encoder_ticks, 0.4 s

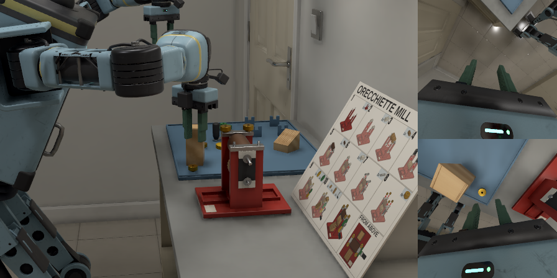R joints 121 51 -94 120 -86 89 28, 428 -216 108, 0 -1 -100, 66 -75 1, 35. L joints 147 77 -96 116 -72 109 -22, 384 401 254, 0 0 -100, -89 -45 -1, 47. Torso joints 424. Base. Camera 279 -1715 543, 12 95 -28, 99 -12 -1
3429,2625,974,3415,1068,3061,2361,35,3722,2921,952,3363,1227,3292,1798,47,424,0,0,2048

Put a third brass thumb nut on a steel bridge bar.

3367,2603,952,3426,999,3018,2254,35,3722,2921,952,3363,1227,3292,1797,47,424,0,0,2048
